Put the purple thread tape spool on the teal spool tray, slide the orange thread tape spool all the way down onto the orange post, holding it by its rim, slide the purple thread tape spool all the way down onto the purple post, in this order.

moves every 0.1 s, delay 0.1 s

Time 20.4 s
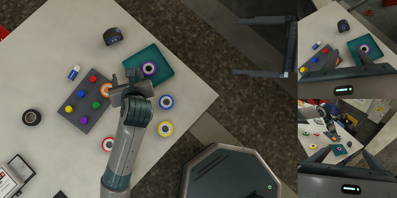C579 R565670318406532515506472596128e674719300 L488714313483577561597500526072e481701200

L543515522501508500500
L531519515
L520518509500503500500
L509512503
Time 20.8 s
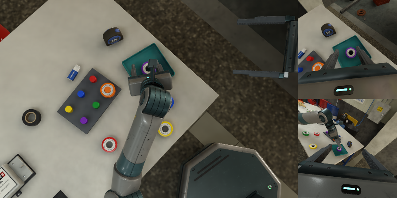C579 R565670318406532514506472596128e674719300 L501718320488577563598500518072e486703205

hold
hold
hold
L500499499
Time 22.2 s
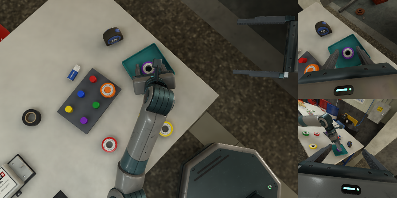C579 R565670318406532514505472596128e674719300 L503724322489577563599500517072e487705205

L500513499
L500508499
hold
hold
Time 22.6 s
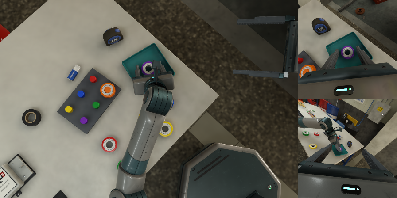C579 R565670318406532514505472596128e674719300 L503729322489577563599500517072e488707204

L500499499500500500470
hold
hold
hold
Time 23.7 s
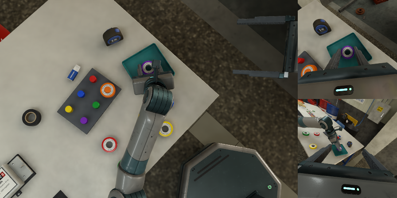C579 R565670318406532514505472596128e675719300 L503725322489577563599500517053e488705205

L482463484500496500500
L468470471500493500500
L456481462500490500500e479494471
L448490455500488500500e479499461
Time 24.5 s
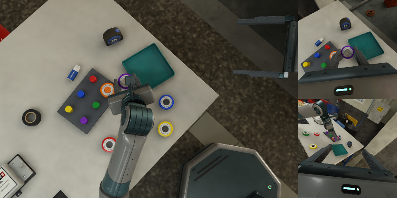C579 R565670318406532514505472596128e674719300 L481713304479577560594500533053e477701190

L446499453500487500500e485494456
L446499453500487500500e487493456
L446500453500488501500e488492457
L449503455500488501500e491493459
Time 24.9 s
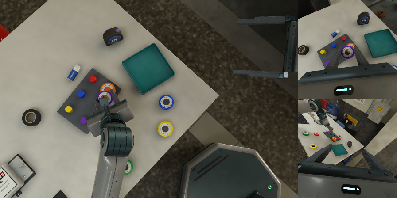C579 R565670318406532514505472596128e674719300 L460713286470577556588499548053e470699171

L455507459499490501500e494495463
L466514469499492500500
L477519479500494500500
L488519489
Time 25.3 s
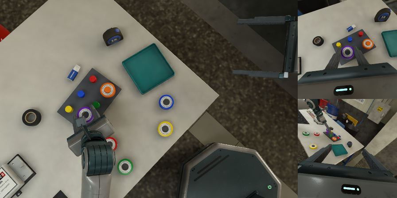C579 R565670318406532514505472596128e674719300 L447715275464577553583500556053e469697162

L495513495
L499506498
hold
hold
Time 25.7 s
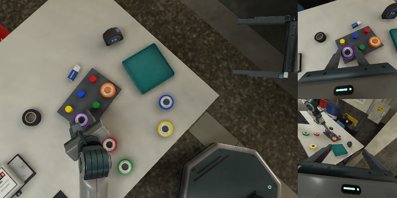C579 R565670318406532514505472596128e674719300 L444721272462577552581500559053e470699158

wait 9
L502500500
L502502501
L502504500
L501505500
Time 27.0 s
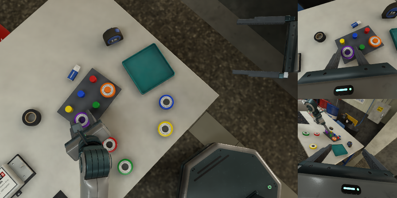C579 R565670318406532514505472596128e674719300 L444721272462577552581500559053e470699158

L501507499
L500508499
L501511499
L501512500
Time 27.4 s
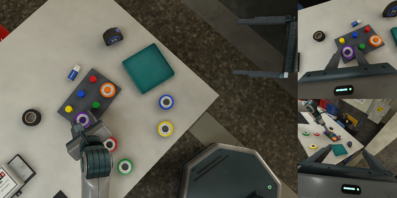C579 R565670318406532514505472596128e674719300 L444723272462577552581500559053e470700157

L501510500
L501507500
L501503500
hold
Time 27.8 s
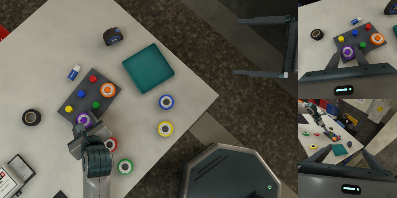C579 R565670318406532514505472596128e674719300 L444727272462577552581500559053e471701157

hold
L501501499500500500518
hold
hold
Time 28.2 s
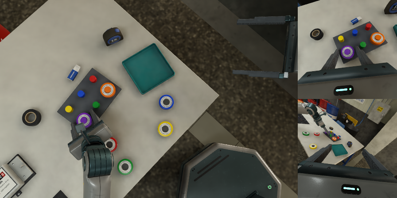C579 R565670318406532514505472596128e674719300 L444728272462577551581500559071e471701157

hold
L500494500
L500489500
L501477499
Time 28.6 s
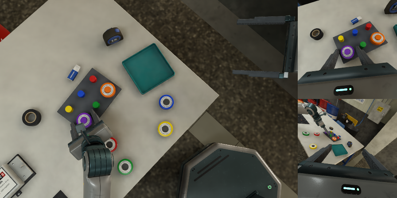C579 R565670318406532514505472596128e674719300 L444727272462577552581500559071e471701157

L504463496e492488506
L509452488e490484503
L517446478e489481496
L524448468e489480488
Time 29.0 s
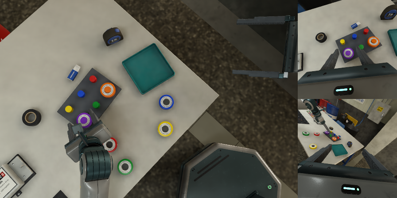C579 R565670318406532514505472596128e674719300 L446713270462577552581500559071e468696157

L527452463e489480483
L526461465e491483484
L520472472e494487488
L514482482
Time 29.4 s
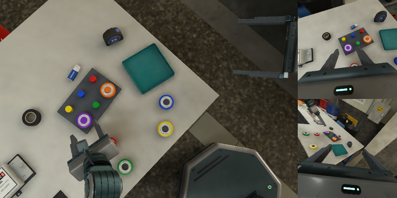C579 R565670318406532514505472596128e674719300 L454700258462576552581500559071e465690151

hold
hold
hold
hold
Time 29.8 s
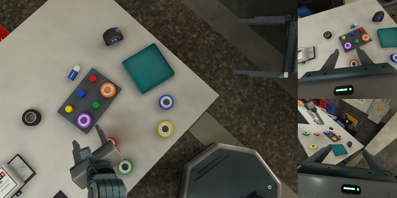C579 R565670318406532514505472596128e674719300 L456698256462577552581500559071e465689151

hold
hold
hold
hold
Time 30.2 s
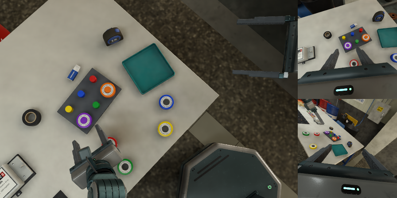C579 R565670318406532514505472596128e674719300 L456698256462577552581500559071e465689151

hold
hold
hold
hold
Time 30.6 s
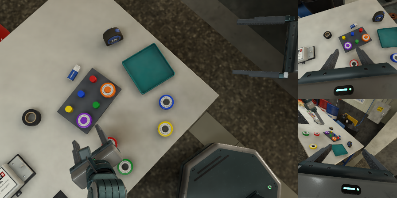C579 R565670318406532514505472596128e674719300 L456698256462577552581500559071e465689151

done
